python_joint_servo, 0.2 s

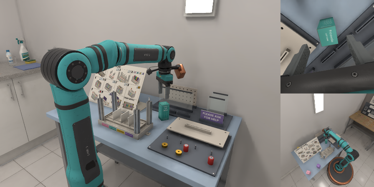R joints 17 -8 106 0 82 29, 555 -149 979, 0 0 -100, 72 69 0, 72. Base. Camera -402 -427 1377, 85 37 -37, 40 -92 -1
arm.servo_j([0.294, -0.135, 1.844, 0.004, 1.433, 0.513])
arm.gripper.move(0.072)
base.move(0.000, 0.000, 0.000)

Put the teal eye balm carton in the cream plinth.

arm.servo_j([0.295, -0.124, 1.862, 0.000, 1.402, 0.532])
